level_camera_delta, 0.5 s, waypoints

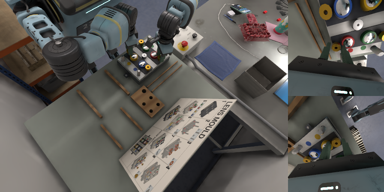R -38 629 530, 2 100 2, -39 -1 92, 34. L 125 630 492, 0 100 0, -29 1 96, 34. Base. Camera 712, 6 92 39, 100 -6 0

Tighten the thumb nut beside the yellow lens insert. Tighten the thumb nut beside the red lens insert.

R500500500496373498500 L500500501500372500500 B500500500
